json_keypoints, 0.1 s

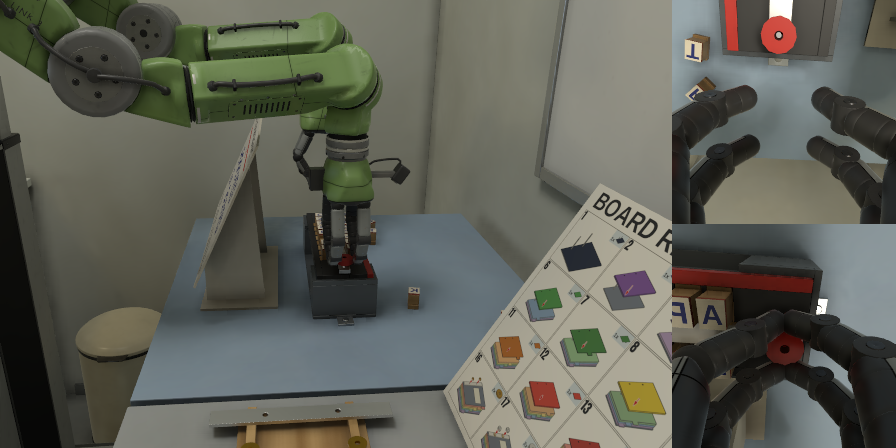R 475 -125 95, 0 0 -100, 10 -100 0, 0, tips 19 -5 146, 18 6 146, -18 6 146, -18 -6 146. L 469 166 131, -1 0 -100, -100 -4 1, 33, tips 19 24 146, 18 -25 147, -18 -24 146, -18 24 147. Base. Camera 374 -883 434, 11 93 -36, 99 -11 2
{"right": {"points": [475.2, -125.0, 215.0, 474.1, -114.8, 95.0, 476.0, -134.7, 95.0], "thumb": [18.6, -5.5, 146.4], "index": [18.4, 6.1, 146.4], "middle": [-18.4, 6.1, 146.3], "ring": [-18.4, -5.7, 146.2]}, "left": {"points": [469.9, 165.6, 251.4, 442.5, 164.8, 131.6, 495.6, 166.7, 131.2], "thumb": [18.7, 24.4, 146.3], "index": [18.4, -24.9, 146.5], "middle": [-18.4, -24.2, 146.4], "ring": [-18.4, 24.2, 146.5]}, "base": [0.0, 0.0, 0.000]}

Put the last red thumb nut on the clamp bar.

{"right": {"points": [475.2, -124.4, 214.8, 479.0, -115.5, 94.7, 470.9, -133.8, 94.8], "thumb": [18.6, 3.0, 142.4], "index": [18.4, -6.4, 140.9], "middle": [-18.4, -5.9, 140.8], "ring": [-18.4, 5.9, 140.7]}, "left": {"points": [469.9, 165.4, 251.4, 442.4, 164.8, 131.6, 495.6, 166.7, 131.2], "thumb": [18.7, 24.4, 146.1], "index": [18.4, -25.5, 146.4], "middle": [-18.4, -24.3, 146.4]}}
